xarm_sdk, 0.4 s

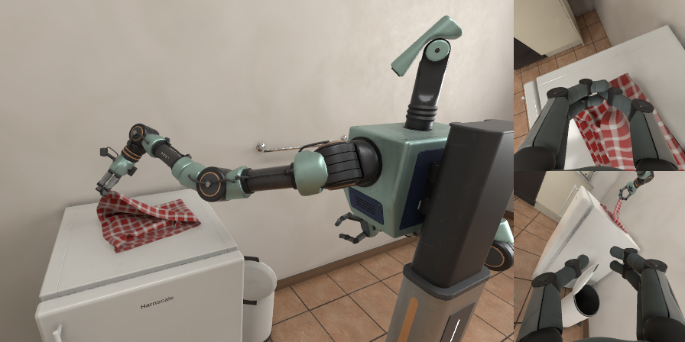R 277 -33 845, 32 94 -12, 70 -15 70, 30, tips 0 -24 145, 12 23 147, -12 23 146. L 566 761 1011, 9 62 -78, 91 -36 -18, 0, tips 0 5 142, 12 4 135, -12 -1 136. Camera -395 687 1419, 83 -43 -35, -44 -90 4
right.set_servo_cartesian([277.0, -32.7, 844.8, 99.4, -44.6, 154.6])
right.set_gripper_position(203)
right.move_thumb(0.0, -24.1, 145.5)
right.move_index(11.5, 23.2, 146.7)
right.move_middle(-11.5, 23.0, 146.3)
left.set_servo_cartesian([566.0, 761.4, 1011.5, -167.1, -36.7, 60.6])
left.set_gripper_position(0)
left.move_thumb(0.0, 4.9, 142.5)
left.move_index(11.5, 4.1, 134.6)
left.move_middle(-11.5, -0.7, 136.3)

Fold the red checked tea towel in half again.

right.set_servo_cartesian([277.1, -32.5, 844.8, 99.5, -44.6, 154.5])
right.set_gripper_position(205)
right.move_thumb(0.0, -24.3, 145.9)
right.move_index(11.5, 24.0, 145.9)
right.move_middle(-11.5, 22.5, 146.3)
left.set_servo_cartesian([536.3, 764.7, 995.4, -167.1, -36.6, 61.1])
left.set_gripper_position(2)
left.move_thumb(0.0, -17.9, 125.1)
left.move_index(11.5, 8.4, 133.2)
left.move_middle(-11.5, 8.7, 132.9)
